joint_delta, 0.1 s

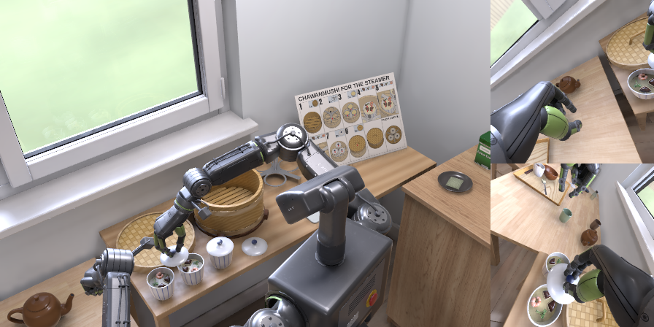R joints 113 12 -107 86 112 -45 5, 483 97 145, -2 0 -100, 43 90 -1, 9, tips 15 34 124, 25 57 126, 6 59 126, -10 43 56, -22 42 51. L joints 115 75 -93 115 81 -78 42, 460 330 190, 0 0 -100, -100 1 0, 7, tips 15 -31 124, 15 -62 126, 7 -44 74, -10 -40 66, -21 -39 59. Torso joints 308. Base. Camera -427 759 1263, 54 -59 -60, -76 -65 -5

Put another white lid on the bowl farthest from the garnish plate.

R492430480440474523561491t501512496i498496499m500493497r500500500l500500500 L501499500500500499501499t500500500i499500499m500500500r500500499l499500500 B500500500
